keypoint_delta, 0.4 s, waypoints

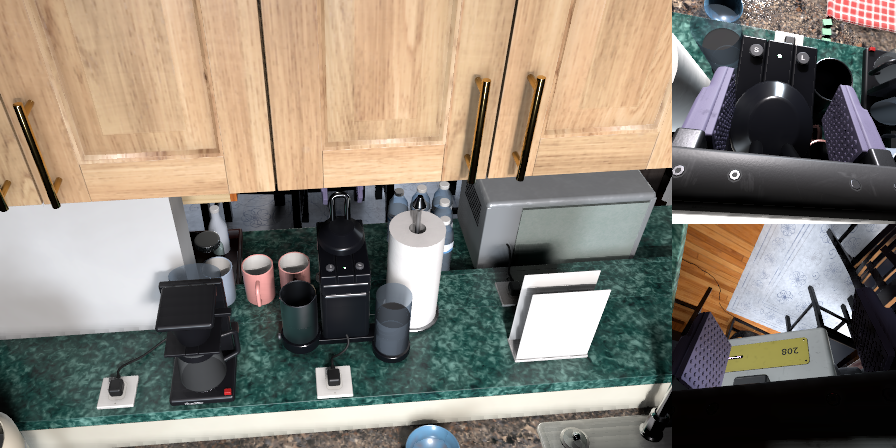R -319 892 1796, 0 100 0, -71 0 70, 94. L 0 929 1165, 6 57 -82, -100 0 -7, 68. Base. Camera 1294, -1 66 75, 100 2 0

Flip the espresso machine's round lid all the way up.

L493556544503441469503440469 B500500500
